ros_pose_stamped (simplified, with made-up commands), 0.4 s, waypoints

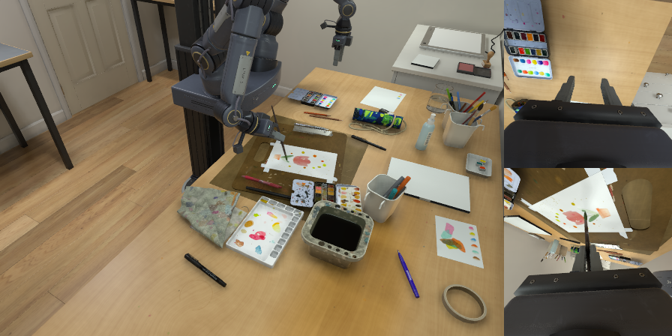R 373 -278 831, 45 66 -60, -89 29 -35, 7. L 348 365 872, 0 0 -100, -2 100 0, 50. Base. Camera 745 -1110 1438, -39 67 -63, 87 50 1
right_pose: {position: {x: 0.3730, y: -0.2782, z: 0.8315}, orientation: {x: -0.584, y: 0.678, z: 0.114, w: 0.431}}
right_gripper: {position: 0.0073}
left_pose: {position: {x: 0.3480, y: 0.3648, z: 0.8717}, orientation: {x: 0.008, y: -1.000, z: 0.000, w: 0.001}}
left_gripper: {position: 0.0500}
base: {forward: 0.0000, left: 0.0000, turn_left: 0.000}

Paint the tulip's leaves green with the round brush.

right_pose: {position: {x: 0.3584, y: -0.2739, z: 0.8329}, orientation: {x: -0.585, y: 0.680, z: 0.117, w: 0.426}}
right_gripper: {position: 0.0003}
left_pose: {position: {x: 0.3481, y: 0.3649, z: 0.8716}, orientation: {x: 0.008, y: -1.000, z: 0.001, w: 0.001}}
